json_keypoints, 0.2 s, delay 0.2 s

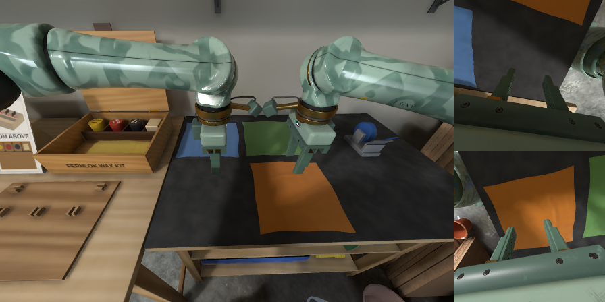R 497 -169 153, 0 1 -100, 100 3 0, 50. L 495 26 153, 0 1 -100, -100 -2 0, 50. Base. Head 0 42. Camera 214 0 438, 74 0 -67, 0 -100 0
{"right": {"points": [497.2, -169.2, 272.9, 462.0, -169.5, 152.9, 532.0, -167.6, 152.8]}, "left": {"points": [495.6, 25.0, 272.6, 460.5, 25.5, 152.6, 530.3, 27.1, 152.5]}, "base": [0.0, 0.0, 0.000], "head": [0.002, 0.732]}

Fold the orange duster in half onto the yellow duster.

{"right": {"points": [497.4, -168.7, 272.8, 462.1, -169.2, 152.9, 532.1, -167.2, 152.7]}, "left": {"points": [495.8, 25.3, 272.5, 460.7, 25.7, 152.5, 530.5, 27.4, 152.4]}, "base": [0.1, -82.0, 0.001]}
